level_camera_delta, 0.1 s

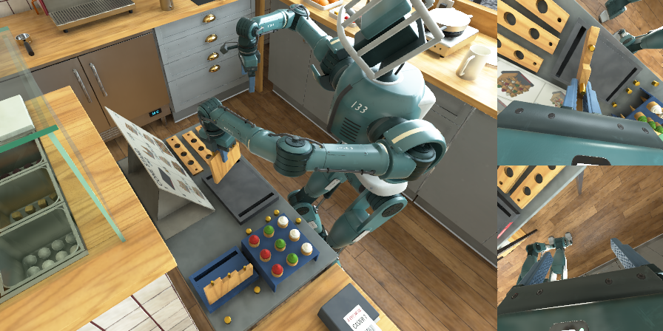R -13 750 1056, -1 100 0, -24 0 97, 110. L -101 824 720, 9 100 -1, 83 -8 -55, 12. Base. Camera 966, -1 77 64, 100 1 0

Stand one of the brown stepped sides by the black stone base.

R500500500500500500500 L484504527500529499488 B500500500
